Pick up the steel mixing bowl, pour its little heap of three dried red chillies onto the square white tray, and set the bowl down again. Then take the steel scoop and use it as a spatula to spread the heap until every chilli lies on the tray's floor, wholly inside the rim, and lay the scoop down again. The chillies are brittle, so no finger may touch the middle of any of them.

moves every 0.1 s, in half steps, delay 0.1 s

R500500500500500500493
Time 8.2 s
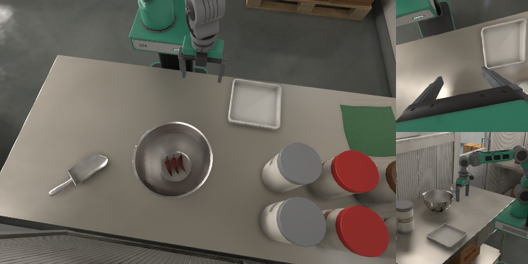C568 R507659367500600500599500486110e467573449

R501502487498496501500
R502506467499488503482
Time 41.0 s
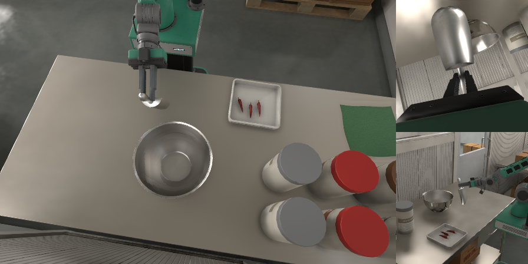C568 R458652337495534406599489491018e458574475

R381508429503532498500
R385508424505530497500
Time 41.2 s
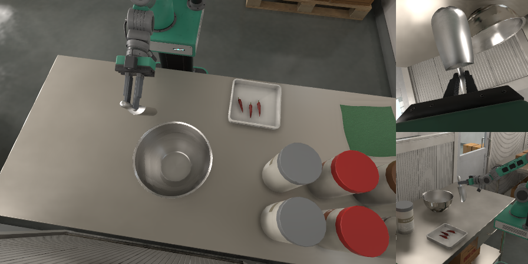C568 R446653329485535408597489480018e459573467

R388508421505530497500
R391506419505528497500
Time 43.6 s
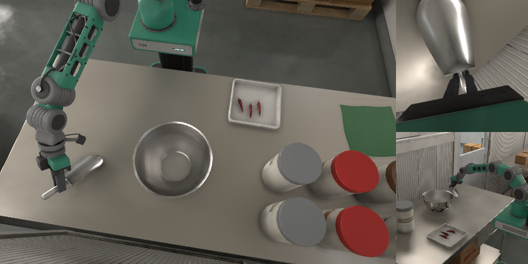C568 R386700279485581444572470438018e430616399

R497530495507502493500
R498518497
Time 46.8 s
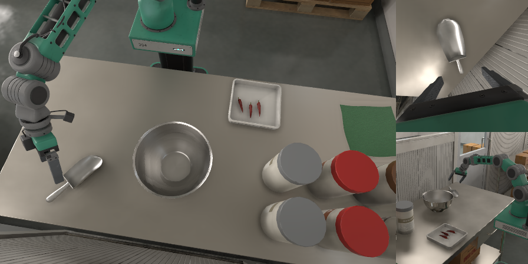C568 R388678290488584447570469436110e433598409

hold
hold
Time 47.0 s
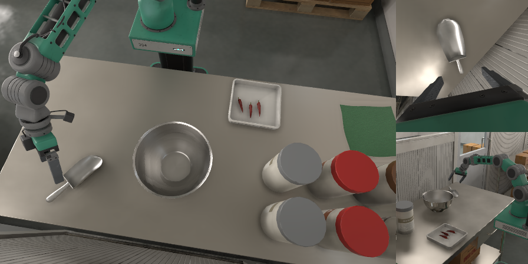C568 R388678290488584447570469436110e433598409

done
